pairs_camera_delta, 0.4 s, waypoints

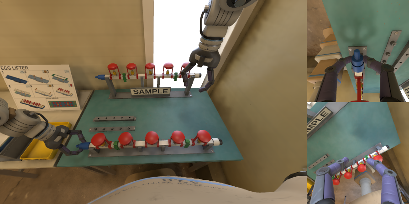R 166 -65 420, -1 68 74, 83 42 -37, 46, tips 0 -31 146, 0 31 147. L -347 210 494, 34 62 71, -2 -75 66, 21, tips 0 19 145, 0 -19 147. Base. Camera 585, 0 -66 -75

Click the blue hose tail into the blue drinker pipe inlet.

R: position x=+1 y=+0 z=+0 rotation rx=+0.0 ry=-0.1 rz=+0.1 grip=+1 thumb thumb_x=+0 thumb_y=-1 thumb_z=+0 index index_x=+0 index_y=+0 index_z=+0 | L: position x=+13 y=-1 z=+0 rotation rx=+0.0 ry=+0.4 rz=-0.1 grip=-15 thumb thumb_x=+0 thumb_y=-40 thumb_z=-26 index index_x=+0 index_y=+56 index_z=-46
